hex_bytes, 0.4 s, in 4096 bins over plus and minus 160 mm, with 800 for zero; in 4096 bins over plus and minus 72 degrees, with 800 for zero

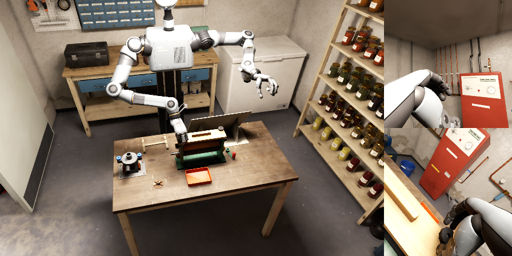R -50 1040 1070, -1 100 -1, 43 -1 -90, 40, tips 17 18 123, 26 74 124, 6 75 124, -13 42 62. L 397 738 1101, 5 58 -81, -72 58 37, 45, tips 17 -16 123, 26 -77 125, 6 -77 125, -13 -40 67. Base. Camera 1288, 1 66 75, 100 -1 0

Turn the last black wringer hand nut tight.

8117EC8048077FD36C9448008008007FB80F8048008008008017F98278008008008008008008848008008008008008008008008008008008008008007FF
